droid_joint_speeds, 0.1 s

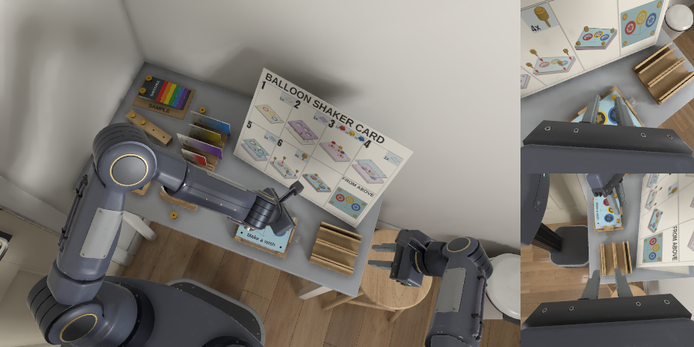R joints 42 27 19 88 -1 73 62, 434 -349 186, -4 50 -87, 100 7 -1, 27. L joints -21 58 20 100 101 -31 62, 472 -113 77, 35 -25 -90, -59 -81 0, 28. Torso joints 534. Base. Camera 177 -126 1109, 33 11 -94, 41 -91 4

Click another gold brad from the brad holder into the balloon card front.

[0.00, 0.00, 0.00, -0.01, 0.00, 0.00, 0.00, 0.76, 0.21, -0.47, -0.18, 0.41, -0.10, 0.07, 0.40, 0.75, 0.000, 0.000, 0.000, 0.00]
